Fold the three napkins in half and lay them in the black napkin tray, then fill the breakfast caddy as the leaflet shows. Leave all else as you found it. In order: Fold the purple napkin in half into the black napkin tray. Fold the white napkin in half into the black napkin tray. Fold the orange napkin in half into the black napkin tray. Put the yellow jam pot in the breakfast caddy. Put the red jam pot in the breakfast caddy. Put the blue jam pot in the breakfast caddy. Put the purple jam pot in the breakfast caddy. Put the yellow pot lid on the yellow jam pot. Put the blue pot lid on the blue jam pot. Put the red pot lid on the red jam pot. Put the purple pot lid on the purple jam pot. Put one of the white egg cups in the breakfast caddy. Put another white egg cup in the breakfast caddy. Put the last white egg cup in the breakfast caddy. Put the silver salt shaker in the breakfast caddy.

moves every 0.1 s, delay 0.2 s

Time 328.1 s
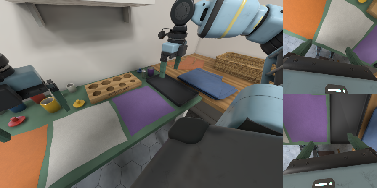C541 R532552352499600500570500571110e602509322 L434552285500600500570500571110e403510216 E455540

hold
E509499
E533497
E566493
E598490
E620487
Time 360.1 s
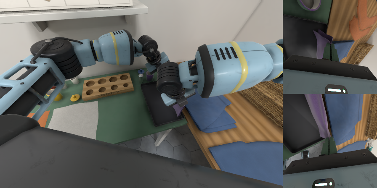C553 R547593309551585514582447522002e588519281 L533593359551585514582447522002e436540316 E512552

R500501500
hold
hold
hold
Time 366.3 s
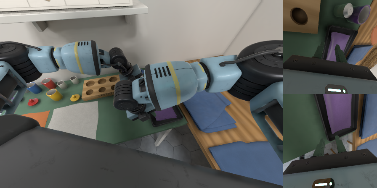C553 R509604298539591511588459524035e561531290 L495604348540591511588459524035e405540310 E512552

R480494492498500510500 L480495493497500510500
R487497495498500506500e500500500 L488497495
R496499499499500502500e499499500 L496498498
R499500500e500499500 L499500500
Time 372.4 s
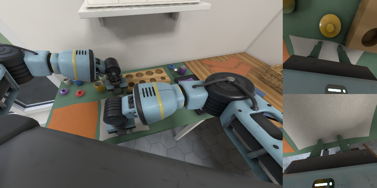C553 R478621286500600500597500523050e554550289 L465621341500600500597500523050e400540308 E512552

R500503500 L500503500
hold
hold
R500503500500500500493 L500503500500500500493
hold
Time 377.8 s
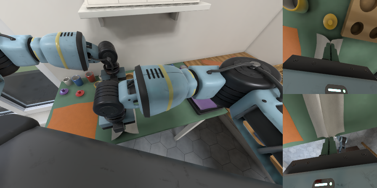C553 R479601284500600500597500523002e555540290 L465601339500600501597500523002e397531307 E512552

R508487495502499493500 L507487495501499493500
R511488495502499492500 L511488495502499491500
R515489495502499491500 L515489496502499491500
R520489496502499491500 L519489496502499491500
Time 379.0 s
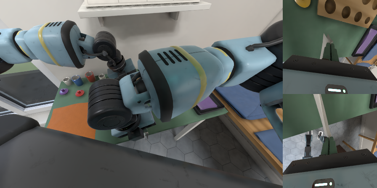C553 R503587277532594509591467524002e559523288 L488587332532594508591466524002e396528306 E512552

hold
hold
B501499500
B502496500
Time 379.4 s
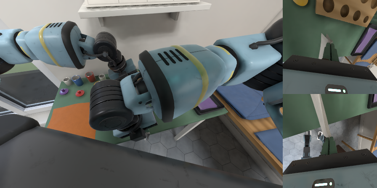C553 R503587277533594509591466524002e560521288 L488587332533594509591466524002e396529306 E512552

B504491500
B507486500
B510481500
B512477500
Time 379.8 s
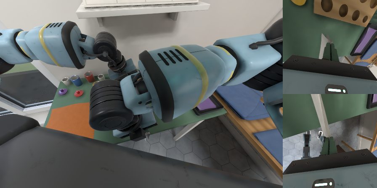C553 R503587277533594509591466524002e559521288 L488587332533594509591465524002e396529306 E512552

R501500501 B514474500
B515471499
B516468499
B517466500
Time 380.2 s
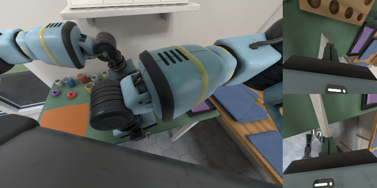C553 R503587277533594509591466524002e558521287 L488587332533594509591466524002e395529305 E512552

B518465500
B519464500
B519463500
B519464500
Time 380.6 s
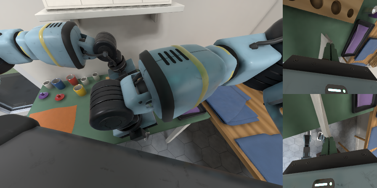C553 R503587277533594509591466524002e557521287 L488587332533594509591466524002e394529305 E512552

B518465499
B517467499
B516470500
B514473500
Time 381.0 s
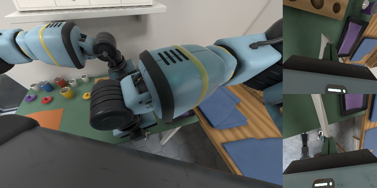C553 R503587277533594509591466524002e557521287 L488587332533594509591466524002e394529305 E512552

B512476500
B511480500
B508484500
B506489500
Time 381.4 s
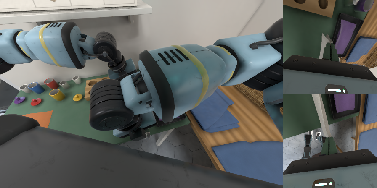C553 R503587277533594509591466524002e558521287 L488587332533594509591466524002e395529305 E512552

B503494500
hold
hold
hold
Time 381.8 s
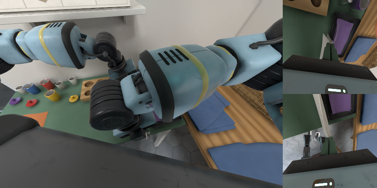C553 R503587277533594509591466524002e559521288 L488587332533594509591466524002e396529306 E512552

hold
hold
hold
hold
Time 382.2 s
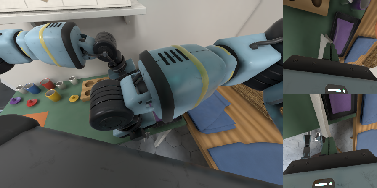C553 R503587277533594509591466524002e560521288 L488587332533594509591466524002e396529306 E512552

hold
hold
hold
hold
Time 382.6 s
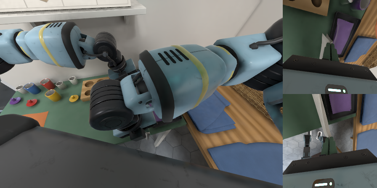C553 R503587277533594509591466524002e560521288 L488587332533594509591466524002e396529306 E512552

hold
hold
hold
hold
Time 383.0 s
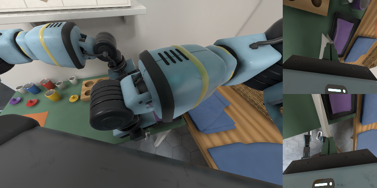C553 R503587277533594509591466524002e560521288 L488587332533594509591466524002e396529306 E512552

hold
hold
hold
hold
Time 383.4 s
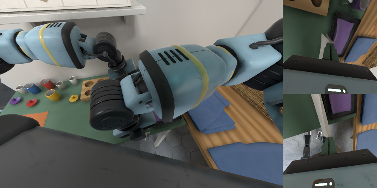C553 R503587277533594509591466524002e560521288 L488587332533594509591466524002e396529306 E512552

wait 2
R502500501 L502500501
R514500506500500498500 L514500506501500498500
R528500511501500496500 L528500511501500496500
R534500514501500495500 L534500514501500496500
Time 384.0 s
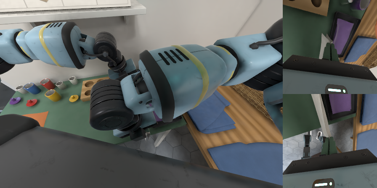C553 R504587277533594509591466524002e560521288 L488587332533594509591466524002e397529306 E512552

R534500515501500495500e523488494 L533500514501500496500
R531499514502500495500e520481492 L531499514502499495500
R529499514502500496500e521485492 L529499514502499495500
R529500515501500496500 L529500515502500495500
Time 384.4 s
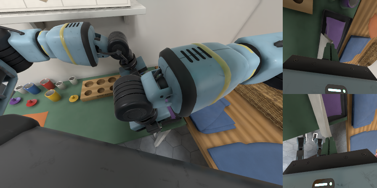C553 R517587283539592510589460524002e570519286 L501587337538592510589461524002e407530310 E512552

R529500515501500495500 L529501515501500495500
R529499515501499495500 L529499516502500495500
R528500515501499495500 L527501515502500496500
R527501516 L526500515501500497500
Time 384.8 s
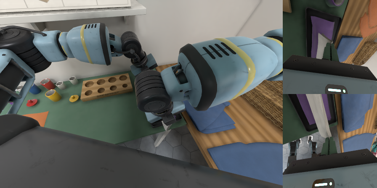C553 R530587289545589512586454523002e579515283 L515587344545589512585454523002e417533314 E512552

R527501516501500498500 L526501516501499498500
R527501517 L527501518
R527501518501500499500 L527501519501500499500
R525502518500500498500 L525502518500500498500
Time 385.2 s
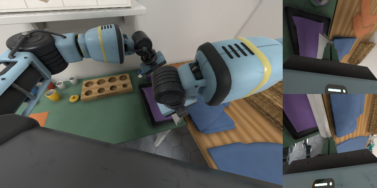C553 R542587296549586513583450523002e588515280 L527587351549586513583450523002e429536316 E512552

R522502517500500498500e511499494 L522502517
R517502515 L517501515501500499500
R512502512501500499500 L512503512501500499500
R508506510 L507507510
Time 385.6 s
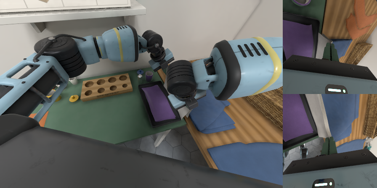C553 R553588304550585513582448523002e595516277 L538588359550586513582448523002e442539316 E512552

R504509508 L504509508
R502510506 L502509506
R501508504 L501508504
R497505501 L497505501
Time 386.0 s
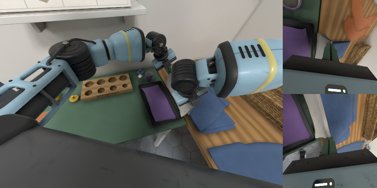C553 R557590309551585514582447522002e597517277 L541591364551585513582447522002e449541315 E512552

R492502498 L493502499
R487501496 L487501497
R483501495 L483500496
R481501495 L481500495e476495502
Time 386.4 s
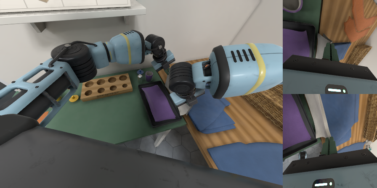C553 R555593310551585514582447522002e595519278 L540593364551585514582447522002e448543315 E512552

R482500496 L482501495e477495501
R484501496 L484502496
R486503496 L486503496500500500500
R487504496e487501505 L487504497
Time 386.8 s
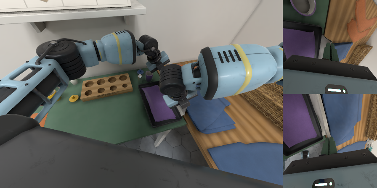C553 R548593308551585514582447522002e590520281 L533593362551585514582447522002e438541316 E512552

R486505497e487501506 L487505497
R486506497e487502506 L487505496
R488506496 L487506496
R493503498 L493504498
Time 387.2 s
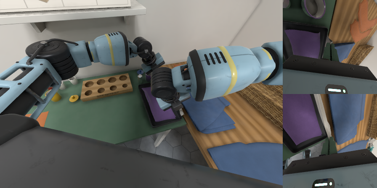C553 R542595306551585514582447522002e584521284 L527595361551585514582447522002e431541316 E512552

hold
L500500500
hold
hold
